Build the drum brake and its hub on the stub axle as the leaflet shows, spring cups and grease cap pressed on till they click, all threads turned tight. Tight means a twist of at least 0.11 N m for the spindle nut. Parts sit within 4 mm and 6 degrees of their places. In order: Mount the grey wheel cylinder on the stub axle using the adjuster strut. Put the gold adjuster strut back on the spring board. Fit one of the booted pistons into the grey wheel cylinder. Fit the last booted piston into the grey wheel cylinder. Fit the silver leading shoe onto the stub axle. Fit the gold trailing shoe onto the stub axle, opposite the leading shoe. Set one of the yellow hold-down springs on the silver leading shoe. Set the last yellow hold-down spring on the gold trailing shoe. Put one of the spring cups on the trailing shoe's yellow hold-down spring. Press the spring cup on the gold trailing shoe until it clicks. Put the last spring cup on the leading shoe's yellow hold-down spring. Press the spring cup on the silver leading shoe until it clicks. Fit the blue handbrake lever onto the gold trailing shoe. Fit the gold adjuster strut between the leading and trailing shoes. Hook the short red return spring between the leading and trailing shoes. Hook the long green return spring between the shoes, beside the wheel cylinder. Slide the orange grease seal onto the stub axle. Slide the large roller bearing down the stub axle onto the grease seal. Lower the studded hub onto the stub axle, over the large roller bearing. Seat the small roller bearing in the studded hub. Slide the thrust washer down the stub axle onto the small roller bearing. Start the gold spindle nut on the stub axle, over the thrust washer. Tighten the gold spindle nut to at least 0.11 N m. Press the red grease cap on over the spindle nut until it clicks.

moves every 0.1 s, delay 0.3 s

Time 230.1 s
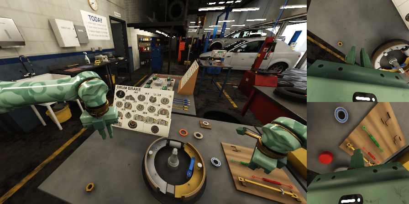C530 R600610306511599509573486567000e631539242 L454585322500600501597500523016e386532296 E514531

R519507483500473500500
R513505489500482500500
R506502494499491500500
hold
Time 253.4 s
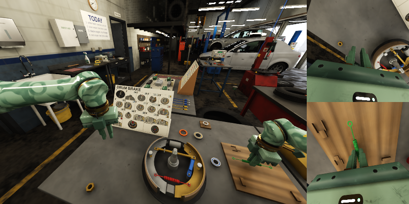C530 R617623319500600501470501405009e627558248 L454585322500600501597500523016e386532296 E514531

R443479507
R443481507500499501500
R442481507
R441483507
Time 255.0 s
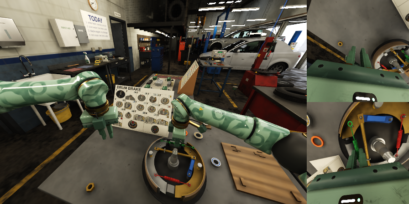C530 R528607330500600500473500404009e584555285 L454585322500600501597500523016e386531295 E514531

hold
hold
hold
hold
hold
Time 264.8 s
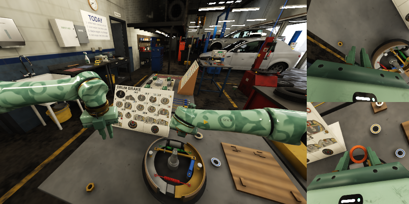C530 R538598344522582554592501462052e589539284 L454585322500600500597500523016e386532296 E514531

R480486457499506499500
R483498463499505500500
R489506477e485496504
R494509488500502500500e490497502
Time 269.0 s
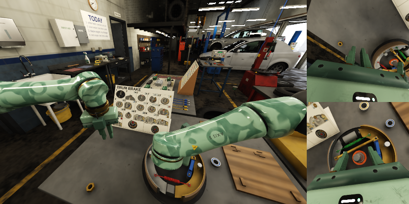C530 R527600319529582549586500449060e575527287 L454585322500600501597500523016e386532296 E514531

R538516538
R536523536
R535527534
R531526530
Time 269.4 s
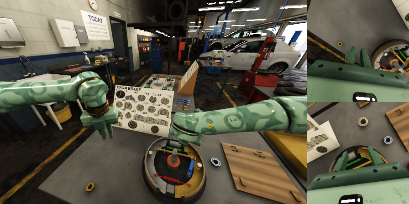C530 R542598334529582549586500449060e587526283 L454585322500600501597500523016e386532296 E514531

R523520523
R514513514
R507506506
hold
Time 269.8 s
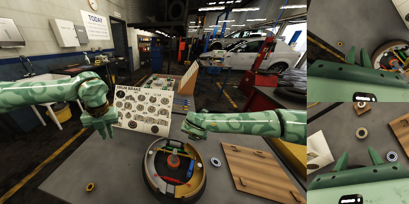C530 R557609349529582548586499449060e593536282 L454585322500600501597500523016e386532295 E514531

R500500500
hold
R500500501500499500500
R505502506497496502500
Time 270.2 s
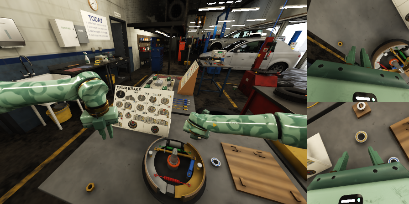C530 R560612351529582549586500449060e594540282 L454585322500600501597500523016e386532296 E514531

R513506513494493503513
R523511522488487505500
R529513529485483506500
R525511526488486506500
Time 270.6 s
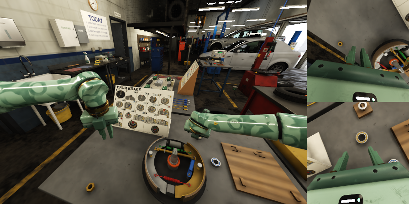C530 R561612354526584548588500453063e595540281 L454585322500600501597500523016e386532296 E514531

R517507517492490504500
R508502508496494501500
R502500502
hold
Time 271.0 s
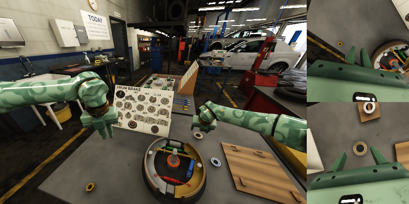C530 R572618364510593535596500472073e594547281 L454585322500600501597500523016e386532295 E514531

hold
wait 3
R500511499
R501523499
R500526500
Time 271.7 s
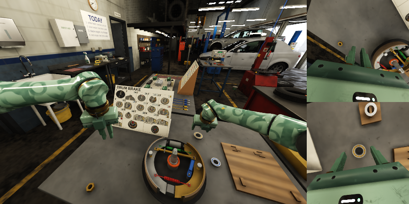C530 R573618366509594533597500475073e593548283 L454585322500600501597500523016e386532296 E514531

R500522500
R500516499
R500511499
R500505499
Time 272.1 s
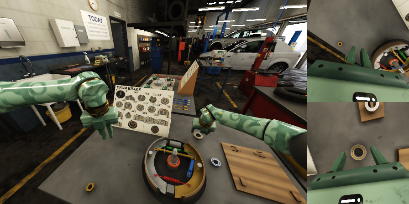C530 R573626366509594533597500475073e591553283 L454585322500600501597500523016e386532296 E514531

R499502499
hold
hold
R500499500500500500471
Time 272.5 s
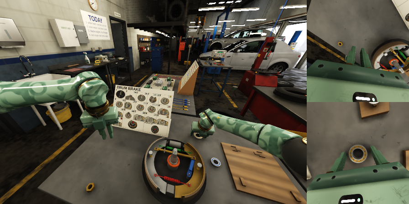C530 R573632366509594533597500475073e590556283 L454585322500600501597500523016e386532296 E514531

hold
hold
hold
hold
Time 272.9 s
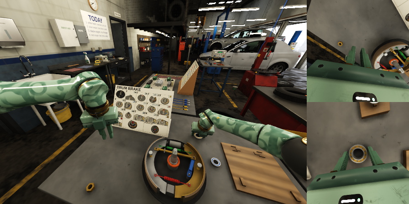C530 R573632366509594533597500475052e590557283 L454585322500600501597500523016e386532296 E514531

hold
R500495499500500500490
R500490499
R500487500
R500487500
hold
R501497499
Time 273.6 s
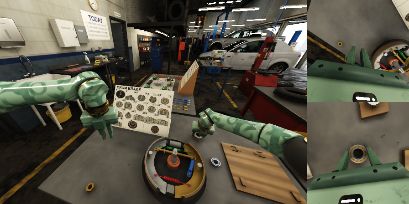C530 R573630366509594533597500475052e590555283 L454585322500600501597500523016e386532296 E514531

hold
hold
R497494497
R493487494500498500500
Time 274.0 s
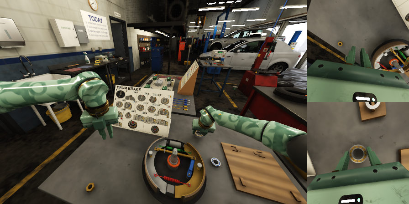C530 R573627366509594533597500475052e591553283 L454585322500600501597500523016e386532296 E514531

R486477486500494500500
R478470478500490501500
R473466472500488501500
R470465469499487500500
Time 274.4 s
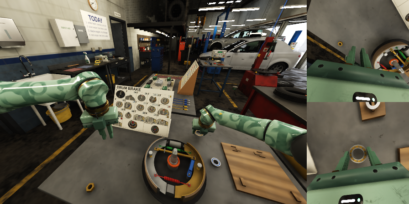C530 R572624365508594533597500476052e592551282 L454585322500600501597500523016e386532295 E514531

R468464467499486500500
R467465467499486500500
R466468466499486500500
R465469465499485500500e500475495
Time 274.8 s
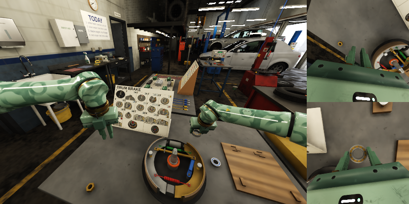C530 R561610354502594535600500493052e600541278 L454585322500600500597500523016e386532296 E514531

R463470464499484500500
R463471464499484501500
R463474463499484501500
R464480463499484500500
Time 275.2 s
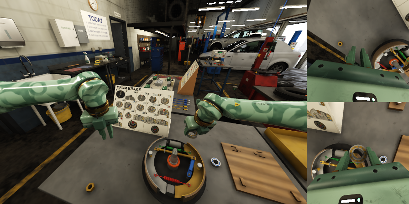C530 R546596339495594534599500515052e603530275 L454585322500600500597500523016e386532296 E514531

R467491467500486500500
R472502473500489501500
R483508483499493501500
R492509492499496500500
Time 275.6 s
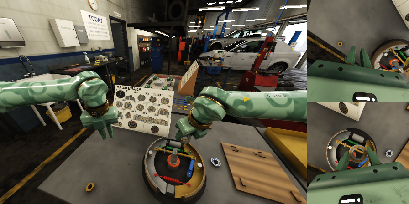C530 R530585323487594532592500538052e601522274 L454585322500600501597500523016e386531296 E514531

hold
R499501499
hold
hold
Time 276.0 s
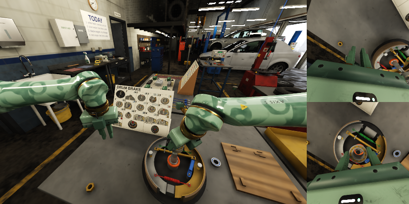C530 R522587315483594529587500549052e598523276 L454585322500600501597500523016e386531296 E514531

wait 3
R500500500
R500502500
R500506500
R500510499
R500515499
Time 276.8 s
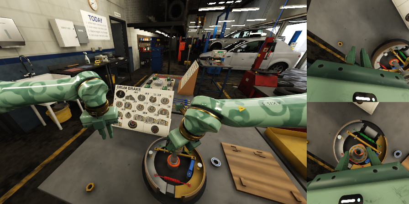C530 R522588315483594529587500549052e598523276 L454585322500600501597500523016e386531296 E514531

R500519499
R500521499
R500522499
R500523499
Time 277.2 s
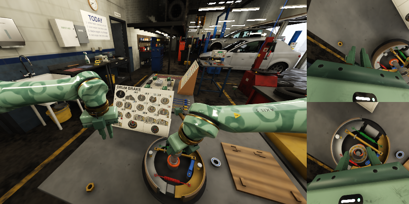C530 R522594315483594529587500549052e598526277 L454585322500600501597500523016e386531296 E514531

R500523499
R500518499
R500512499
R500506499
